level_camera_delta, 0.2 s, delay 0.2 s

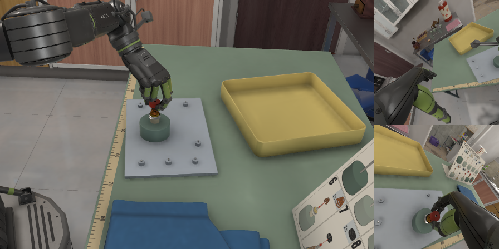R -58 570 872, 0 100 1, 83 0 -56, 17, tips 11 30 123, 25 61 125, 7 63 125, -10 41 57, -22 42 51. L -243 354 1132, 0 100 0, -93 0 -36, 96, tips 15 12 123, 21 -106 124, 4 -106 125, -13 -107 122, -28 -104 102. Base. Camera 674, 2 59 81, 100 -4 0

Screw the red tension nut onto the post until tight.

R499499499500504500504t499496500i500503500m500503500r500499500l501499501 L500500500 B500500500
